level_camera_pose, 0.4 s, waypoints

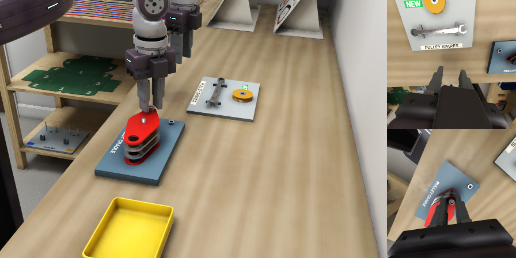R -76 426 805, -1 100 -1, 85 1 53, 22. L -16 392 1012, -1 100 0, -45 0 -89, 40. Base. Camera 517, 2 52 86, 100 -4 0
R481606451499600499585501553022 L496598503499600500455500411040 B500500500

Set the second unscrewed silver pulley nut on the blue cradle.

R481607451499600500578501563000
